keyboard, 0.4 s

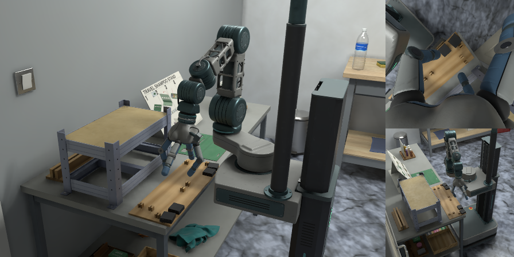R -38 623 1180, -15 97 -19, -93 -7 36, 65, tips 0 -41 158, 124 0 138, 0 43 158, -124 0 138. Base. Camera 791, 1 38 93, 100 -1 0

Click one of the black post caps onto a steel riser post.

> a5 f74 s8 i2 e3 l4 x17 thumb 0 6 -1 middle 0 -4 -1 ring 1 0 0
